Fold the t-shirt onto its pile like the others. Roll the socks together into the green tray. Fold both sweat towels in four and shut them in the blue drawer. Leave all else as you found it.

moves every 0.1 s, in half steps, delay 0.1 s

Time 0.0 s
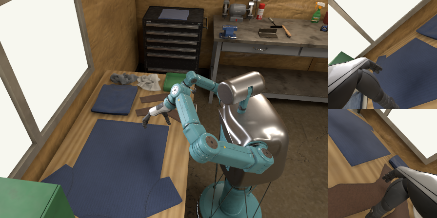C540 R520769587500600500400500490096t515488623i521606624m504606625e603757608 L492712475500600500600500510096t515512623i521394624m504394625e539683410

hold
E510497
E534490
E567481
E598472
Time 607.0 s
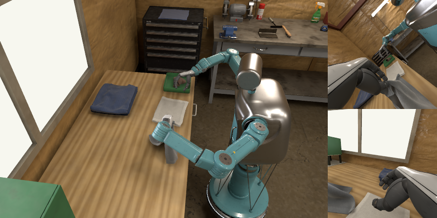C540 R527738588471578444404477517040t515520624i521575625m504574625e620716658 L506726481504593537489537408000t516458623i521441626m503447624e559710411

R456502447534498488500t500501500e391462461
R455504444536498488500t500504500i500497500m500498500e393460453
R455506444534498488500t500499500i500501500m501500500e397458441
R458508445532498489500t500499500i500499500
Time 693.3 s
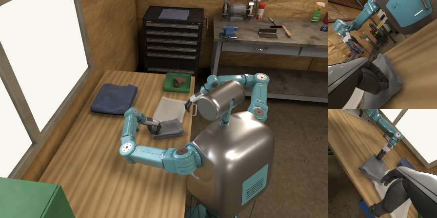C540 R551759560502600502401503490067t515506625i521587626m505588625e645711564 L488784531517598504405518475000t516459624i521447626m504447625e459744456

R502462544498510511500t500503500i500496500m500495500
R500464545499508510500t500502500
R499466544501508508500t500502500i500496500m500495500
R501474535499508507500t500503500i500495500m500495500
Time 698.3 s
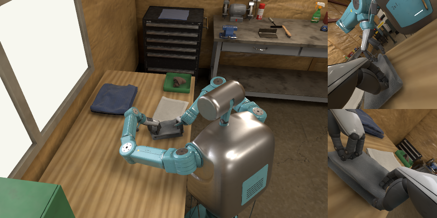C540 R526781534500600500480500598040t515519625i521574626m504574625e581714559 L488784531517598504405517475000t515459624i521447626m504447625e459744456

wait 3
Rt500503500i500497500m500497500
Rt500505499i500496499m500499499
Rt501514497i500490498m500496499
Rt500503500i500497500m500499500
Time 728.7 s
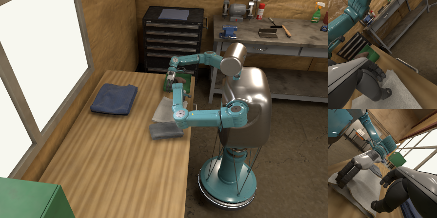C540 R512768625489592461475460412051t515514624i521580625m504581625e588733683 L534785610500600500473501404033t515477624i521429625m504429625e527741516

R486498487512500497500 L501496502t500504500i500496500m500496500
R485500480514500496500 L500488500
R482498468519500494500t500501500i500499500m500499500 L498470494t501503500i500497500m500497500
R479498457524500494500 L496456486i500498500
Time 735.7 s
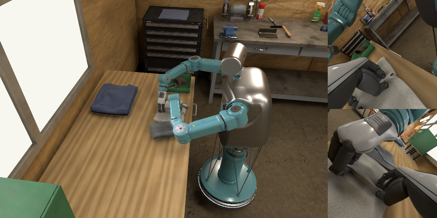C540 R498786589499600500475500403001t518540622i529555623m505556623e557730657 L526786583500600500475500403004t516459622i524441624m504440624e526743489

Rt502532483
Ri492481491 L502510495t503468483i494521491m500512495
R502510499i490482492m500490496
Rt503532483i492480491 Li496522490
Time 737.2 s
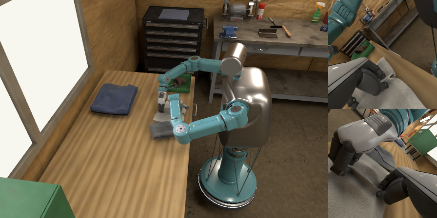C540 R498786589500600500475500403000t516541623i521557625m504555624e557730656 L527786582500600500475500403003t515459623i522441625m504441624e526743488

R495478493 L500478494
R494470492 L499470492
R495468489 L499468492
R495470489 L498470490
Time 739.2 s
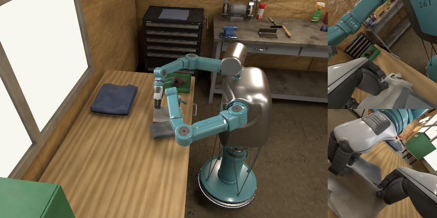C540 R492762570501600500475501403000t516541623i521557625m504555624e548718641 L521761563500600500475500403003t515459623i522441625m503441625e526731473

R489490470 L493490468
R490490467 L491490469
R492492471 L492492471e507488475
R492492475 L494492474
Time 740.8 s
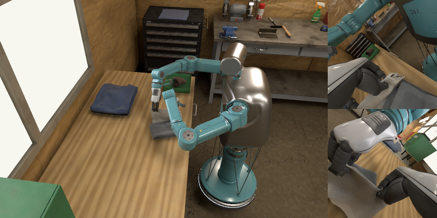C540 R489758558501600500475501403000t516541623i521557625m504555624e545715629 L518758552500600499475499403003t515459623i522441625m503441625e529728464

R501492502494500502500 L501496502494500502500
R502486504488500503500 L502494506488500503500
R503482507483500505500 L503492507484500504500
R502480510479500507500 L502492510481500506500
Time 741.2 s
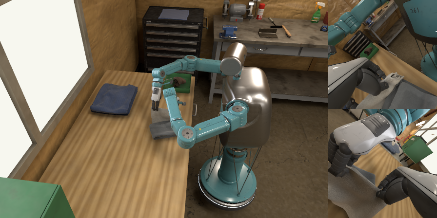C540 R489756559499600495475495403000t516541623i521557625m504556624e546716631 L518757552499600494475494403003t515459623i522441625m503441624e528727466

R503480512477500507500m500488494 L503492512479500507500t505466481
R505486513478500505500 L504494516478500505500
R506492515478500505500 L505496517480500504500m501512495
R505498517480500504500t505533481i499475487 L505500517481500506500
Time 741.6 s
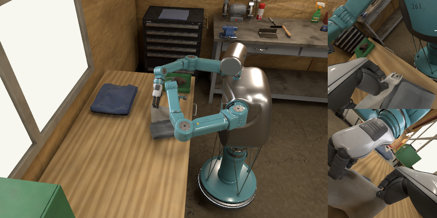C540 R490753560495598480476479405000t515542623i521557625m503555624e548719640 L519755554495598479476479405003t515460623i522442624m503442624e525722474

R506502519483500505500 L506502519483500505500
R507504523483500505500 L506504526484500504500
R508508529484500504500e520526537 L507506527484500504500i498523490
R506512530486500504500e518524533 L507508527486500504500
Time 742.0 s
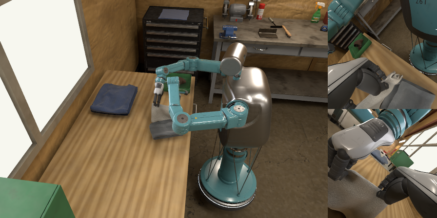C540 R491753564491594467477466409000t515542622i520558625m503555624e551726647 L520756558492594467477466409003t515460623i522442624m503443624e523718483

R506514526490500502500 L508508525490500502500t506464480i498523489
R505512517494500500500 L506506519494502502500t506463480
R503508512496500500500 L505502511496500502500i499523489m502511495
L502502506498500501500
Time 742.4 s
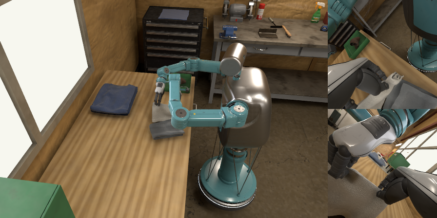C540 R492755569490592461477460411000t515542622i520558625m503555624e555730653 L521757563490592461477460411003t515461624i522443624m503443624e521717491

L501502502
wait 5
Lm500512494
R501500502
R502500504498500501500 L502500504498500501500
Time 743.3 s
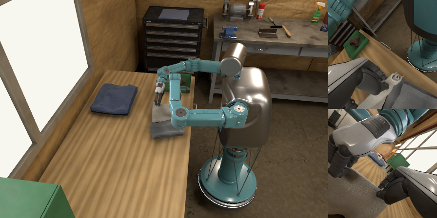C540 R493756569490591461477460411000t515542622i520558625m503555624e555731654 L521757563490591461477460411003t515461624i521443625m505443624e521717492

R502500510 L503500507
R504500516496500502500 L504500516496500502500
R507502521t505533482 L506502519496500502500
R506502526494500500500 L508502525494500502500
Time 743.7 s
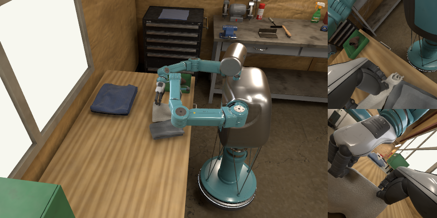C540 R493756571489591460477458412000t515542622i520558625m503555624e557732655 L521757565489591460477458412003t514461624i521443624m504443624e521717494

R508502529494498500500 L508502525494500500500
R508506529494498500500i499474487 L507504527494500500500
R507506527493500503500 L509506527494500502500
R509508527493500503500 L509506527493500503500t506462479
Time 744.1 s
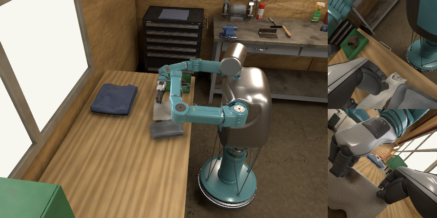C540 R495756576489589456478455413000t515542623i521558625m503556625e560735659 L523758570489589456478455414003t514461624i521443624m504443624e521716501

R508508529492500501500 L507506527493500503500
R507510527492500501500 L507508527493500503500
R507512527492500501500e520512517 L507512527492500501500
R508514525492500501500 L509514527492500501500
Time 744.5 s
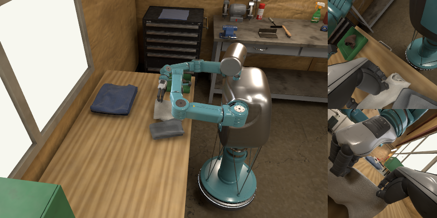C540 R496758582487586451479450416000t516543623i522558626m503556625e564739663 L524759575487586451479450416003t514461624i521444624m504443624e522715509

R506516526492500501500 L508514525493500503500
R506518524492500501500 L506514524494500502500
R506518524494500502500 L506516524494502502500
R506520524494500502500 L507518523494502502500
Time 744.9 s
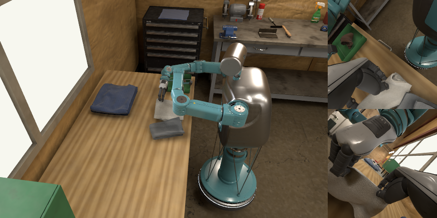C540 R498761587487583446480444419000t516543623i522558626m503556625e569742666 L526762580486583447480445419003t514461624i521444624m504443624e524715517

R507520521494500500500 L507518523494500502500
R507522521494500500500 L507518521494500500500e511498530
R505520522494500502500 L506520519494500500500
R504522520496500502500 L506520519496500502500
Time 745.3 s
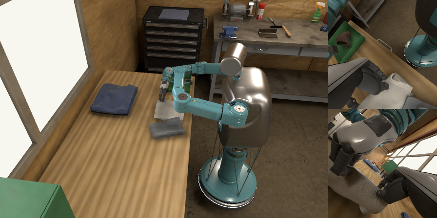C540 R499765592486581443480441422000t516543623i522559626m503556625e572746668 L527766585485581443480441422003t514461624i521444624m504444624e526716523

R505524517 L505522517496500502500
R504524516497500499500 L505522517
R504524516 L505522517498500501500
R504524516498500501500 L504522516
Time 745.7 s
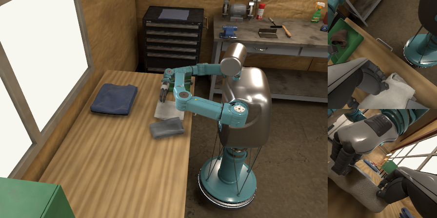C540 R500770595485579441481439423000t516543623i522559626m503556625e575749668 L528770589485579441480439423003t514461624i521444624m504444624e528718529

R504526516498500501500 L504524514
R504526514 L503526512
R502526510 L505526511
R501524508e504504500 L504522509
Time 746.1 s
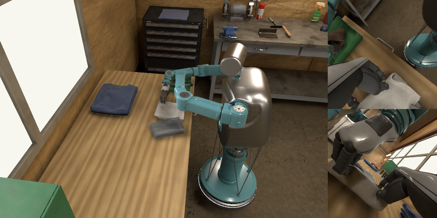C540 R501775599485579440481438424000t516543623i522559626m503556625e577752668 L529775592485579441480439424003t514461624i521444624m504444624e530720532

R502520506m502487494 L500518506
R502514504 L500514504
R501508502 L501508502
Rt504533481
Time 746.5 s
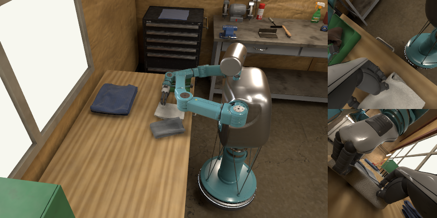C540 R501779600485579440481438424000t516543623i522559626m503555625e578753668 L529779593485579441480439424003t514461624i521444624m504444624e530723533

hold
hold
L500500500498500501500
hold
Rt504531483i498474488m502488494 Lt506464480i499521489m501511495
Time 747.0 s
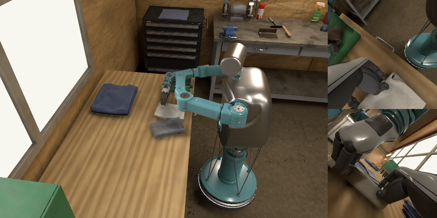C540 R501780600485579440481438424000t516543623i522559626m503555625e578753668 L529780593485579440481438424003t514461624i521444624m504444624e531723533

Rt502520491i498482492m502492496 Lt504475489i499515494m500507497
Rt500501499i499495498m501501499 L501500502t501495497i500502499m500499500
Rt499491501i500501499m500504500 L501500502502500499500t501504500i500497501m500497501
R501500502502500499500t499490501m500504500 Lt501506500i500495501m500495501
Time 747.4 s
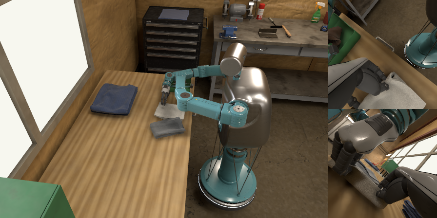C540 R501780600485579440481438424003t516541623i521560626m504557625e578753668 L529780593484579440481438424006t514463624i521443625m504442624e531723534

Rt499489501i500503499m500506500 L500500500t501507500i500494501m500495501
R501500502503502501500t500492501i500504500 L501500502502500499500t501506500i500494500m500494500
R501500502503502501500i500505501m500505501 L502500504t500505500m500496500
R501498502504500498500t500497500i500505500m500504500 L502500504502500499500i500497500m500497500
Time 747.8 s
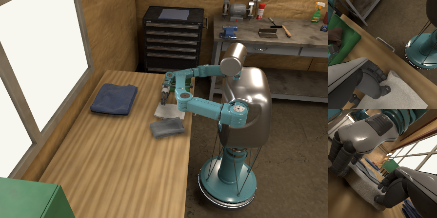C540 R502780600484580441480439423019t515529624i521563625m504563625e578753668 L529780594485580441480439423020t516471624i521436625m504436625e531723533

R501498502t500497500i500504500m500504500 L502500504504500498500t500503500i500497500m500497500
R503496507506500498500i500504500m500504500 L501498508506500500500t500504500i500496500m500496500
R504490516510500498500t500496500i500504500m500505500 L504492520508500499500t500504500i500496500m500496500
R506480524514500496500t500496500i500504500 L508486525512500497500t500504500i500497500m500496500
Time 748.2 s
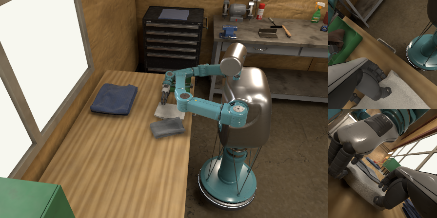C540 R502779602486582444479442421027t515526624i521568625m504568625e578752669 L530780595486581444480442421028t515475624i521432625m504432625e530723533

R509474527516500496500t500495500i500504500m500504500 L506482519517500495500t500504500i500496500m500496500
R509466527520502496500i500503500m500503500 L501472508524500494500t500504500i500496500m500496500
R509454522526504494500t500496500i500504500m500504500 L498456494527500493500t500504500i500496500m500496500e475488446
R511442517528506490500t500496500i500504500 L496442484533500490500t500504500i500497500m500497500e470478428
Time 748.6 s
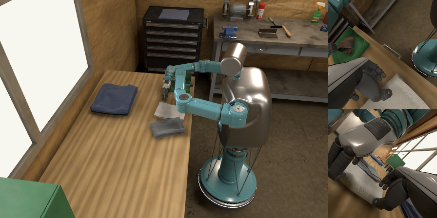C540 R504773607488589456477454414037t515521624i521572625m504573625e579745673 L531775599488589456478454414037t515479624i521427625m504427625e529723530

R513434514528510490500m500503500 L494434476535500492500i500497500m500497500e470482419
R513436516527512491500t500496500i500503500m500503500 L492434471533500490500t500504500i500496500m500497500e476494417
R514442518521514493500m500503500 L490440465529500492500m500497500
R516450522517518493500t500497500i500503500m500503500 L486448456527498493500t500504500i500497500m500497500
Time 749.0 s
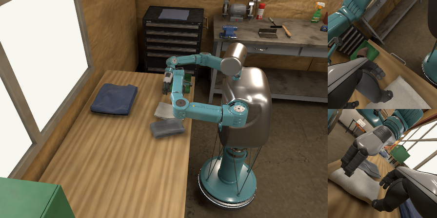C540 R506761612491596475468473409045t515517624i521577625m504577625e579732677 L530762595494598479476478406045t515483624i521423625m504423625e523720514

R520456522515522494500 L482454442526496494500i500498500m500497500
R523458523514528492500t501497500i500503500m500503500 L475456426521496493500t500504500i500497500m500497500
R524460527512532493500e533460521 L472458412519494494500i500497500m500497500
R526464526508534494500t500498500i500502500m500502500 L469462407517492495500t500503500i500496500m500497500
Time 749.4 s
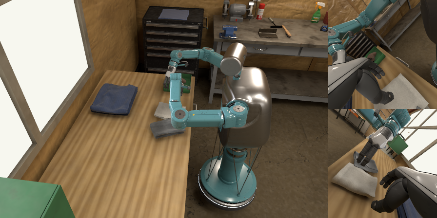C540 R511751617492599487451485414051t515514624i521580625m504580625e582724681 L526752582499600496478496403053t515487624i521420625m504419625e521722495

R525472524507532495500 L469470407516492496500t500503500m500497500
R521478519505528496500t500499500i500501500 L473476420512494497500i500498500
R514486513503520497500t500499500 L480484443507496497500
R508492509501512497500 L489492468e510496467
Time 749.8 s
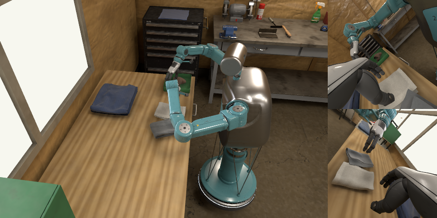C540 R516746622493600493433490426054t515513624i521581625m504581625e589718685 L520745565501600508483508402059t515490624i521416625m504416625e525725474

L495498487
R501500502
L500500500
hold
hold
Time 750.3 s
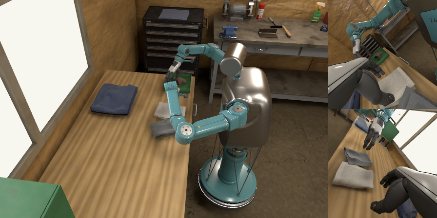C540 R516745623494600494430491429054t515512624i521581625m504581625e591718685 L519745562502600508483508402059t515490624i521416625m504416625e526724470

L500500500 B495499500
B486497501
B474495502
B462493503
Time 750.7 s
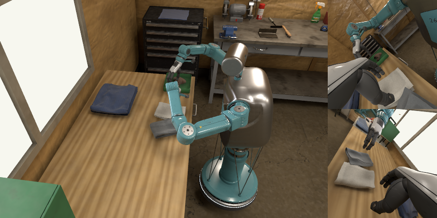C540 R520745623494600494431491428054t515512624i521581625m504581625e593718685 L522745562502600508483508402059t515490624i521416625m504416625e529724470

B452490504
B445489505
B440488505
B437487505
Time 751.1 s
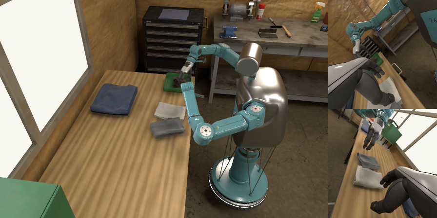C540 R541745622494600494432491428054t515512624i521581625m504581625e611718685 L545745561502600508485508401059t515490624i521416625m504416625e550724469

B437487505
B439488505
B443489504
B450490504
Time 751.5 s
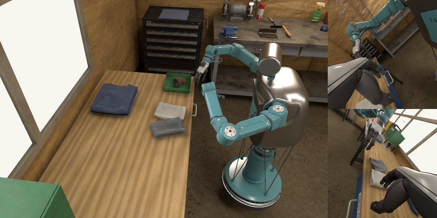C540 R568745621494600494433491427054t515512624i521581625m504581625e637718685 L573745560501600508486508401059t515490624i521416625m504416625e579724468

B459492504
B469494503
B479496501
hold
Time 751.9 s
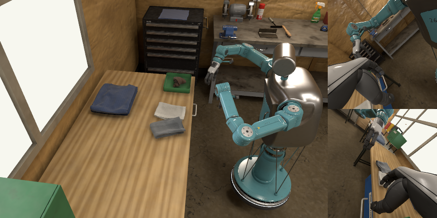C540 R585745620494600493433491426054t515512624i521581625m504581625e655718685 L590745559501600508487508401059t515490624i521416625m504416625e599724468

hold
hold
hold
hold
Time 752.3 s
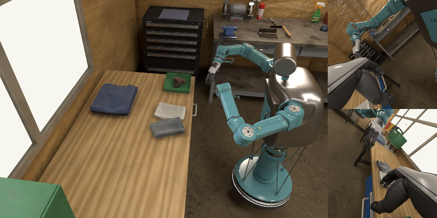C540 R585745620494600493433491426054t515512624i521581625m504581625e657718685 L590745559501600508487508401059t515490624i521416625m504416625e601724468

hold
hold
hold
hold
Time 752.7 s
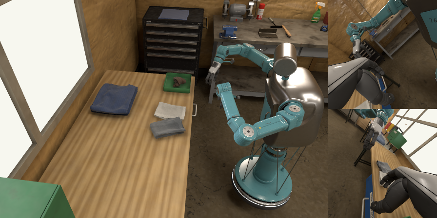C540 R585745620494600493433491426054t515512624i521581625m504581625e657718685 L590745559501600508487508401059t515490624i521416625m504416625e601724468

E499498
E494494
E491491
hold
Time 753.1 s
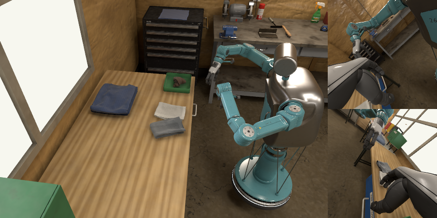C540 R585745620494600493433491426054t515512624i521581625m504581625e657718685 L590745559501600508487508401059t515490624i521416625m504416625e601724468

hold
hold
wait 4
R500504500498502501500
R501512502497506503500
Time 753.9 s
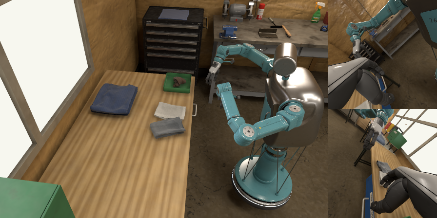C540 R585745620494600493433491426054t515512624i521581625m504581625e657718685 L590745559501600508487508401059t515490624i521416625m504416625e601724468

R500522504494514507500
R500532504491520510500t500501500i500499500
R500542504488524514500m500499500
R500550504489526515500m501500500
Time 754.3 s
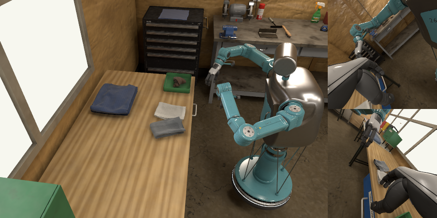C540 R585749621489599490427485433054t515512624i521581625m504581625e662720687 L590745559501600508487508401059t515490624i521416625m504416625e601724468

R498552505489528515500t500505500i500497500m500498500
R498554505488528518500t500502500i500499500
R498554505489528520500t500505500i500497500m500498500
R497556503491526519500t500501500i500499500m500499500
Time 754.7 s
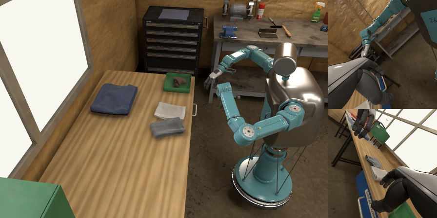C540 R584760621475596486418471450049t515515624i521579625m504580625e670724689 L590745559501600508487508401059t515490624i521416625m504416625e601724468

R494556502492526518500t500499500i500500501
R494558502492526518500t500498500i500501500
R494558502493526520500t500499500
R494558502494526522500i500499500m500499500
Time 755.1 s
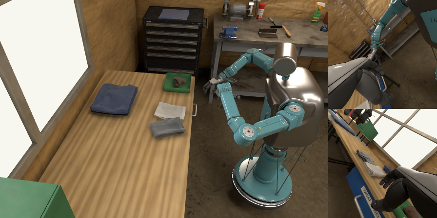C540 R583772622460590486415457468048t515515624i521579626m504579625e673732689 L590745559501600508487508401059t515490624i521416625m504416625e601724468

R492558501494526522500e502560484
R490560502494526522500t500501500e500564478
R490564502497526523500e499572472
R489566500498526522500i500499500
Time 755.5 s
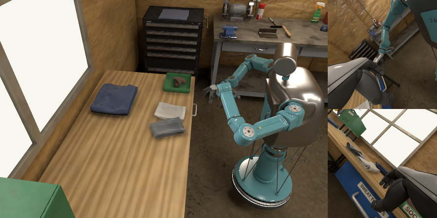C540 R581784622445583490418444486048t515515624i521578626m504578625e674744686 L590745559501600508487508401059t515490624i521416625m504416625e601724468

R489566500501526523500
R487566501501526523500
R489562500503522523500
R489554500501520519500
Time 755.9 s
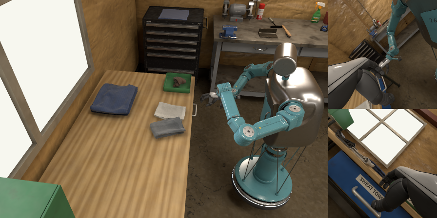C540 R578798623431572501428431502047t515516624i521577626m504578625e674761677 L590745559501600508487508401059t515490624i521416625m504416625e601724468

R491538499502514514500
R495524498501508508500
R497510499502504504500
hold
